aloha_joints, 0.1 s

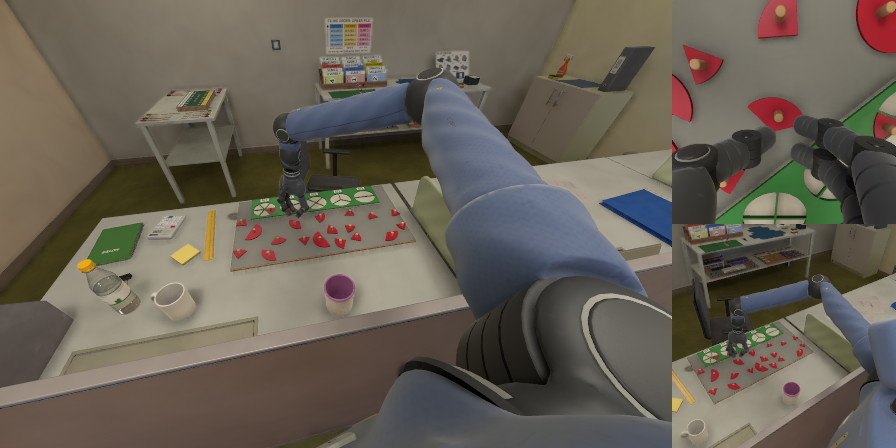R joints 99 41 -116 83 -67 8 107, 889 -350 74, 6 4 -100, 90 42 8, 15, tips 0 -20 177, 15 18 178, -15 18 178. Torso joints 654. Base. Head -34 42. Camera 127 -53 727, 62 -41 -67, -55 -83 0
[1.729, 0.712, -2.017, 1.446, -1.168, 0.143, 1.876, 0.10, 0.000, -0.020, 0.177, 0.015, 0.018, 0.178, -0.015, 0.018, 0.178, 0.654, 0.000, 0.000, 0.000, -0.586, 0.728]

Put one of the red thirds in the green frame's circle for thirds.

[1.726, 0.711, -2.025, 1.453, -1.165, 0.140, 1.874, 0.10, 0.000, -0.020, 0.177, 0.015, 0.019, 0.178, -0.015, 0.018, 0.178, 0.653, 0.000, 0.000, 0.000, -0.583, 0.727]
